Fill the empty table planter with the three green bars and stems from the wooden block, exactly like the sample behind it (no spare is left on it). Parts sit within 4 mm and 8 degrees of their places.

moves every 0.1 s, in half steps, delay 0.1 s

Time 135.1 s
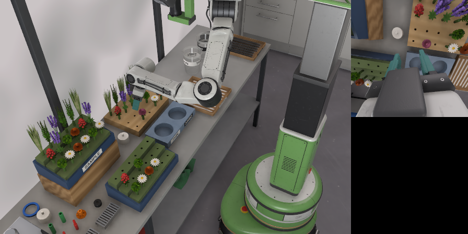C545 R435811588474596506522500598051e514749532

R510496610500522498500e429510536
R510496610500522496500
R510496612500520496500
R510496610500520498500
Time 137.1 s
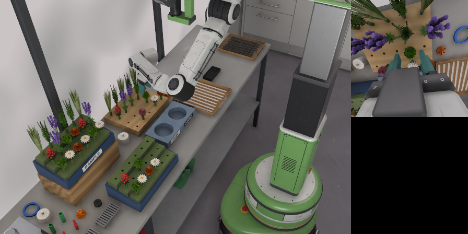C545 R440832635481597512551500586051e489762555

R500550500
R500536500
R500520500500500500497
hold
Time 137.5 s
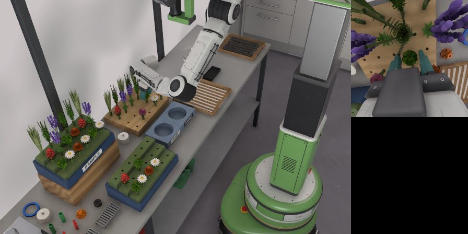C545 R439842635481598511551500586045e491766558

R502500502500500500497
hold
R500498500500500500497
hold
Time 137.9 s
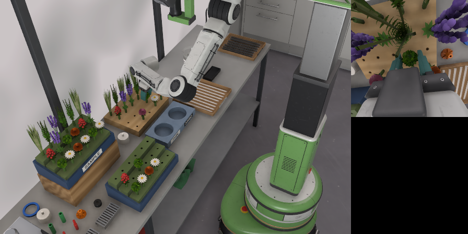C545 R440842636481598511551500586041e491766558

R500498500500500502497
hold
hold
R500500500500500500497
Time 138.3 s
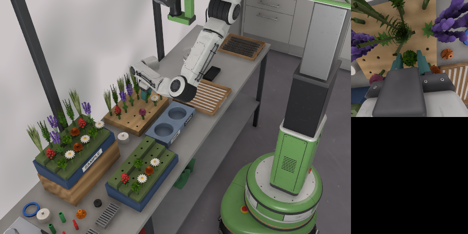C545 R440842636480597512551500586038e491766558

hold
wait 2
R500474500
R500448498
R501426492500498500500
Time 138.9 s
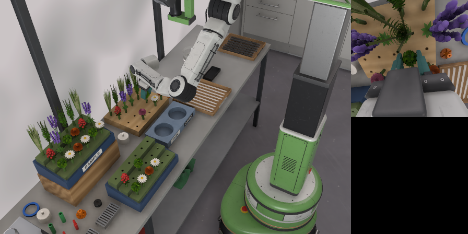C545 R440839636480597512551500586038e491765558

R504420483500496500500
R508426461500484498500
R512440440500470498500
R514450426500464500500
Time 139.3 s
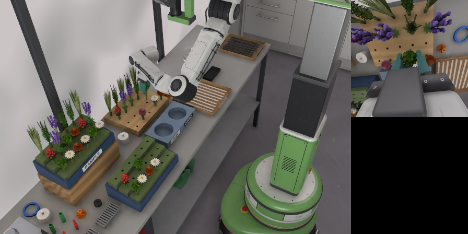C545 R441824630480597510544500590038e491761552

R516454420500464500500
R517458418500462500500e553480454
R517466418500462500500
R517474416500464500500
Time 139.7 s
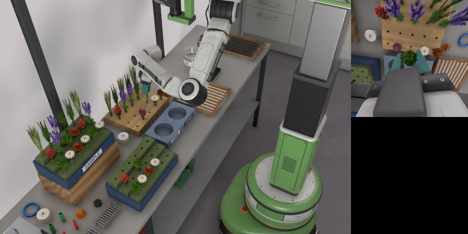C545 R444814613477597505519500598038e502757542

R517480416500464498500
R517486418500462498500
R518490420500462500500
R517494418498464500500
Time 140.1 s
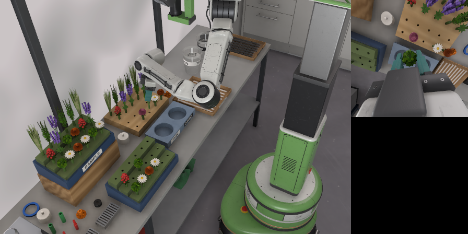C545 R448811596478597499492499600038e515755536

R517498416498464500500
R517502416500462500500
R519506415500462500500
R519506417500464500500
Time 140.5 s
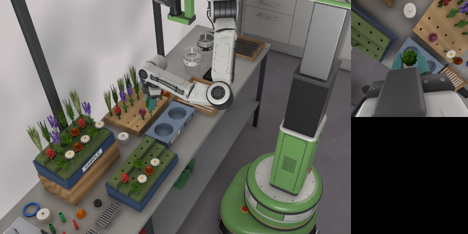C545 R451810579478597493466499594038e528754532

R519506417500464500500
R517504418500464500500
R517506418500462498500
R519506417498462498500e534494498
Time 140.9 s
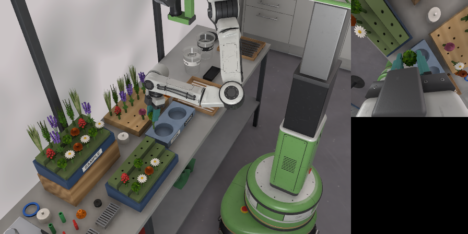C545 R454812563481597488445499584038e540754532

R519506417498462500500
R519510417500464500500
R520516419500464500500
R519520417500464500500
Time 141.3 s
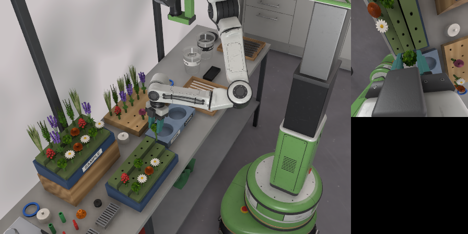C545 R459814544486598483423500563038e547754532

R520522419498462500500
R516524428498464500500
R514524440500468500500
R509528457500480500500
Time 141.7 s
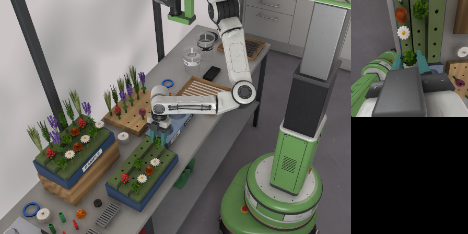C545 R462819528491597479409500541038e551756534

R507530473
R503520490
R502508498
hold
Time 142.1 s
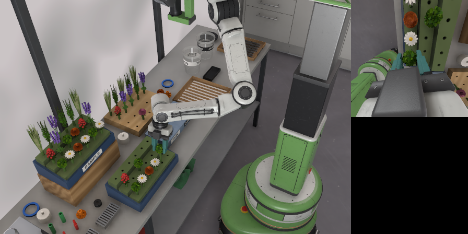C545 R464824523492597479407500536038e551758536

hold
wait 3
R500502504e500496496
R501506508
R501506508
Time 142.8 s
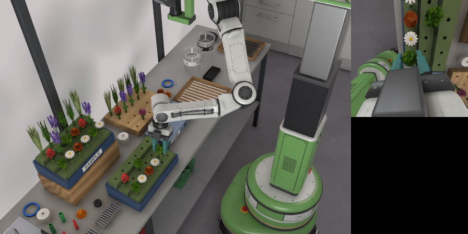C545 R464824524492597479407500536038e551757536

R503506506
R502508504
R500512502
R500512500
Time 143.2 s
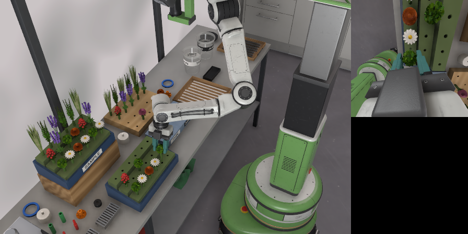C545 R464826525492597479407500536038e551758536

R500512500
R500510500
R500510500
R500510500
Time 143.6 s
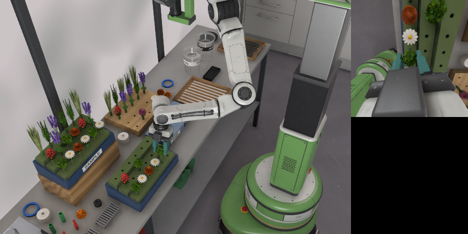C545 R464828525492597479407500536038e551759537

R500512502
R500512500
R500510500
R500510500
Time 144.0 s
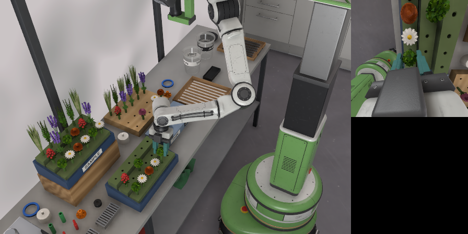C545 R464831525492597479407500536038e551760538

R500510500
R500510500
R500510500
R500512500
